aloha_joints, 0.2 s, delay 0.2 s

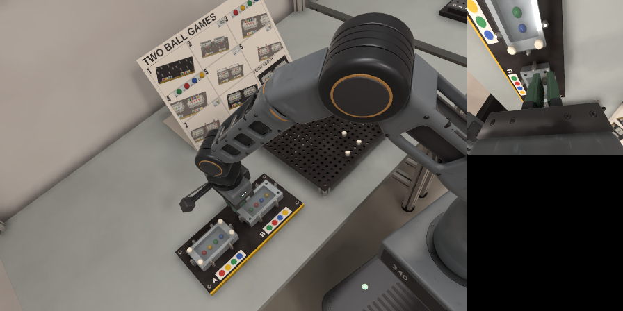R joints 52 39 100 -1 41 -61, 349 -374 37, -1 0 -100, 16 -99 0, 10. Torso joints 503. Base. Camera 459 50 751, -19 -59 -78, -83 52 -19
[0.909, 0.675, 1.748, -0.013, 0.721, -1.065, 0.11, 0.503, 0.000, 0.000, 0.000]

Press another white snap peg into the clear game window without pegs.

[0.909, 0.683, 1.746, -0.012, 0.714, -1.065, 0.00, 0.503, 0.000, 0.000, 0.000]
